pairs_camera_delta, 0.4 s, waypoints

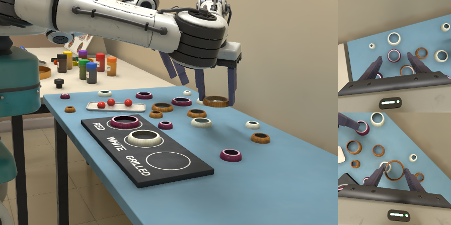R 131 -40 1094, 12 79 60, 90 17 -40, 75. L 31 -117 1319, 37 83 42, 36 29 -89, 93. Camera 361, 5 -96 -29

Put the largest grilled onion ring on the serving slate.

R: position x=-60 y=+35 z=-120 rotation rx=+0.3 ry=-5.3 rz=-1.1 grip=-1 | L: position x=+8 y=-11 z=+35 rotation rx=+0.5 ry=-3.6 rz=-1.2
